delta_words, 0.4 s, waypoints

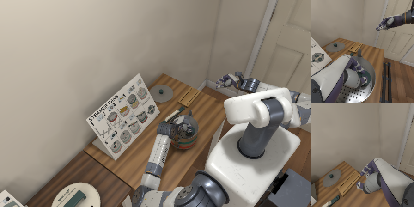R 345 1032 1021, -75 64 14, 18 0 98, 10, tips 15 29 125, 15 64 125, 7 44 74, -10 40 66, -21 39 60. L 161 1103 759, 64 77 2, 3 0 -100, 2, tips 16 -34 124, 16 -57 126, 6 -45 64, -10 -43 57, -22 -42 51. Base. Camera 1233, -2 76 65, 100 3 0

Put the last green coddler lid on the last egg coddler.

R right 0 close 1t500500500i500500501m500500500r500500500l500500500 L down 4 tipaway 0 close 2t501495499i501505499m500500502r500501502l500501502 B500501500
